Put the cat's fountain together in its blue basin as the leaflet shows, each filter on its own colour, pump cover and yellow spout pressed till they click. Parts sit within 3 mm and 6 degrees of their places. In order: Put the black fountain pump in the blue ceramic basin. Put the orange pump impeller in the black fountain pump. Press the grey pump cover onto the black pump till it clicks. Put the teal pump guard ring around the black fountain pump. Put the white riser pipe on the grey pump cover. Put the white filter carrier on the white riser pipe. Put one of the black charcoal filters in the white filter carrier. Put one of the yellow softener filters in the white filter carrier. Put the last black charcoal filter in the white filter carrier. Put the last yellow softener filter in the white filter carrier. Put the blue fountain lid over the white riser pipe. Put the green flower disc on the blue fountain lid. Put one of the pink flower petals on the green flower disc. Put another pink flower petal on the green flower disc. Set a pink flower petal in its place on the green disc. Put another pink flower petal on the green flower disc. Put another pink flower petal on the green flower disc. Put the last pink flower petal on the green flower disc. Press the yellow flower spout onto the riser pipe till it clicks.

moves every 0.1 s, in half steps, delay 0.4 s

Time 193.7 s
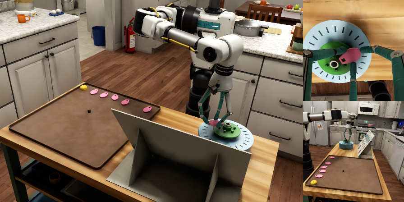C530 R570647472500600501450499586034t500476699i520512699m479511699e503573531

hold
R501502502
R501504502500498500500
R501508502
R501508502
R501508502
R502506500
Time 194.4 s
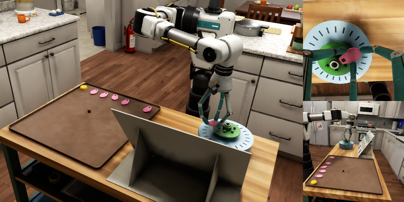C530 R570647472500600500450500586034t500476699i520512699m479511699e503573531

R502506500i490493496m512492496
R504506501
R504506501
R503506503
R502506500
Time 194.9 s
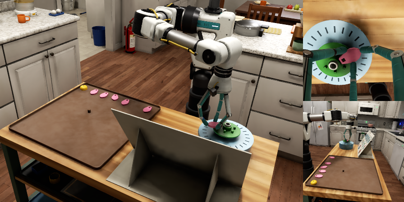C530 R569649472500600500449500586034t500476699i520512699m479511699e503574531

R502506500
R502504500
hold
R503502503
hold
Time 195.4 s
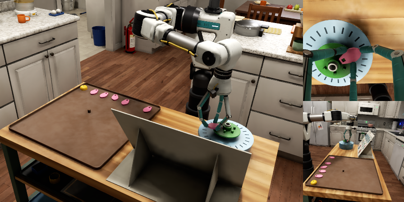C530 R570651472500600500449500586034t500476699i520511698m479511699e503575531

hold
R502498500
hold
hold
Rt500504499i495497499m506496498
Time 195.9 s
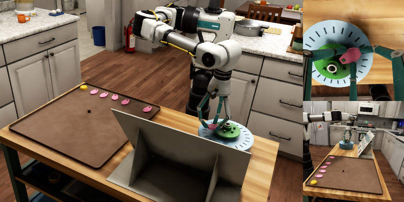C530 R570652472500600500449500586034t500476699i520511698m479511699e502575531

Rt500501500i500500501m500500501
Rt500499500i501500500m499500500
Rt500499500i501500500m499501500
Ri500500499
hold
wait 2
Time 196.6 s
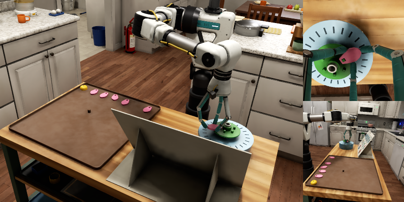C530 R569652472500600500449500586037t500475699i522512699m478512700e502575531

R504486501
R501474502
R494454509
R481444520500502500500
R457454543500508500500
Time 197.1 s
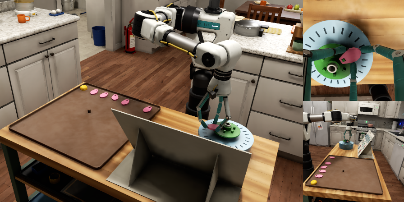C530 R569652472500600500449500586038t500474699i522512698m478513699e502575531

R430474567500514500500
R404500588502522500500e384484560
R389514603502528500500e375492573
R380522611502534500500
R377524616502540500500
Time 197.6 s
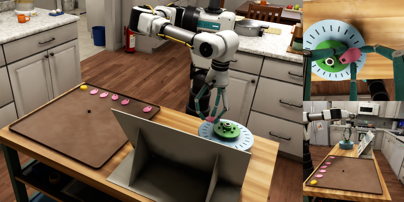C530 R566644476500600500451500587038t500474699i522512698m478513699e499571533

R375524616502544500500
R375524618502546500500
R377526616502548500500
R377528616502548500500
R379530617502548500500e403516645
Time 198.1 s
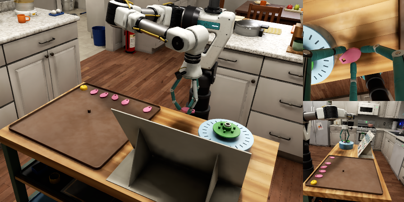C530 R543647495500600499469501595038t500474699i522512698m478513699e475569547

R377532614502548500500
R377534614502546500500
R379536615502544500500
R379536615502542500500
R382532611502538500500
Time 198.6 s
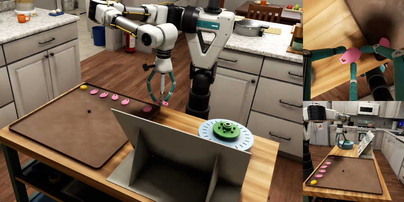C530 R518653517500600499501501600038t500474699i522512698m478513699e452572571

R390530605502532500500
R401528593501526502500e484528657
R420532575501518502500
R441536556501512502500
R465536535
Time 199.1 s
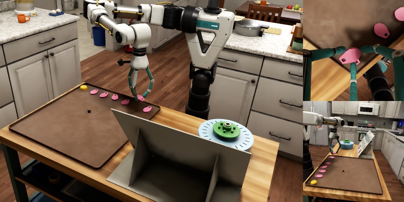C530 R494660538501600499529501596038t500474699i522512698m478513699e439578604

R483530519
R496518507
hold
R501502502
hold
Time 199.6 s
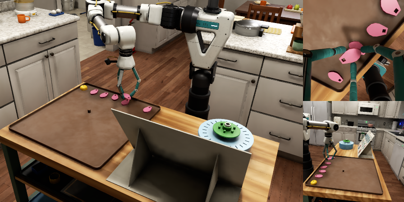C530 R480667551500600500539500592038t500474699i522512698m478513699e437583627

hold
hold
R504508501t500498500i502501500m498501500
R502518500
R502532500t500498500m498501500
R502540500t500498500i502501501m498501500
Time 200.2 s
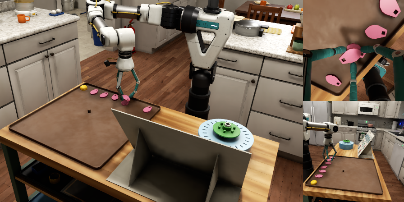C530 R479668552500600500539500592038t500474699i522512698m478513699e437584628

R502538500i502502501
R502530500m499501500
R502518500
hold
hold
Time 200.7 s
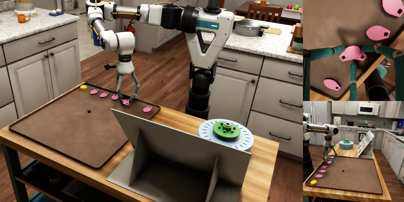C530 R479674552500600500539500592044t500471699i525514699m475514699e437585628

hold
Rt500501500i498499500m502499500
Rt500507500i493496500m507496500
Rt500501500i498499500m502499500
Rt500505499i493496498m507496498
Rt500509498i488493497m512493497
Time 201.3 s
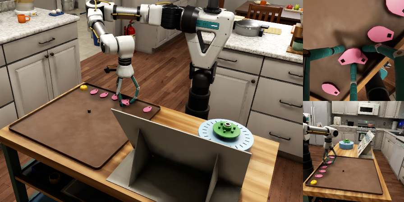C530 R479677552500600500539500592046t500471699i526515699m474515699e437586627

Rt500510498i487492496m513492496
hold
Ri488494496
hold
hold
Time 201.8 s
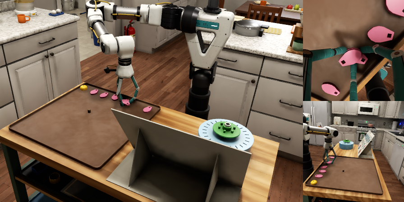C530 R479677552500600500539500592034t500476698i520511699m479512699e437586627

R504486501
R504472501
R511448497
R524430487500496500500
R553428468500486500500
R584436444500474500500e500464405
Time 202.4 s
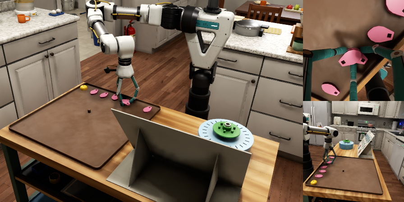C530 R479677552500600500539500592034t500476698i520511698m479512699e437586627

R611452426500462500500e508458366
R628460414500452500500
R637466412500444500500i488495497m513494496
R639464410500436500500
R639464410500432500500
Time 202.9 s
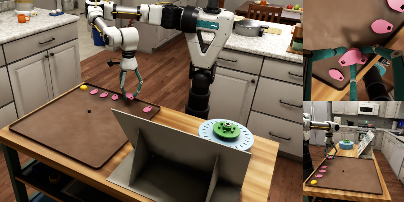C530 R485666548500600500534500594034t500476698i520511698m479511699e437583621

R642462409500426498500e569476342
R642462409500424498500e580476351
R642462409499420498500
R641462411498418500500
R641464411498418500500
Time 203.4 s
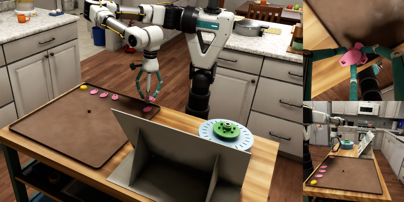C530 R510659531499600500498500600034t500477698i520512699m480512699e444576587

R639464410498418500500
R642464409499418498500
R640466408499420498500e620494404
R642466409498420500500e630492412
R642470409498424500500e635492418
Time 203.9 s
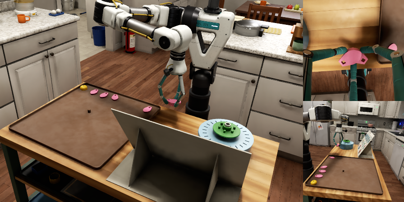C530 R537652513500600501447499585034t500477698i520512699m480512699e462572558

R642470409498428500500
R640474408498434500500
R637480412498440500500
R627488418498450500500
R614496429498460500500
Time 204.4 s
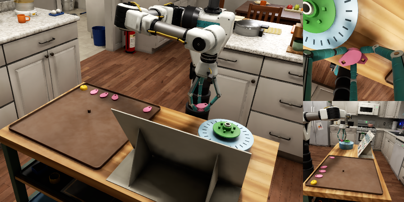C530 R563646495500600501411499546034t500477698i520512699m480512699e487570539

R592510442496472499500
R570522457496482499500
R542528473
R522526487
R509518496
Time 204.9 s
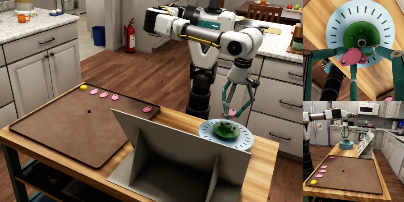C530 R589642478499600501400499509034t500477698i520512699m480512699e516571528

hold
Ri487495496m513494496
hold
hold
hold
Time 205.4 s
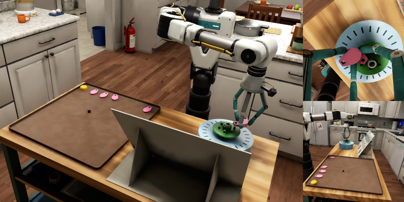C530 R598647472500600500400500501034t500477698i520512699m480512699e527574526

hold
hold
R499498504
hold
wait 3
R501500502500498500500
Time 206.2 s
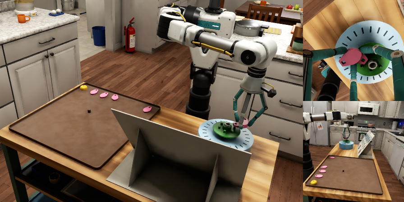C530 R598648472500600500400500501034t500477698i520512699m480512699e527575526

R501502504
R501506504
R501508504500498500500
R501508502
R501506502
R501506502
R501504502
